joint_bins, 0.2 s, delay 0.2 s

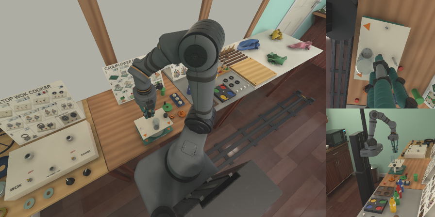R joints 57 -89 7 128 -15 53 -125, 363 5 234, 0 -1 -100, 59 81 -1, 26. Torso joints 870. Base. Head -31 55. Camera 1 131 833, 49 -29 -82, -52 -86 0

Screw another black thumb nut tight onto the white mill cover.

121 128 147 127 135 108 105 29 128 128 128 128 128 128
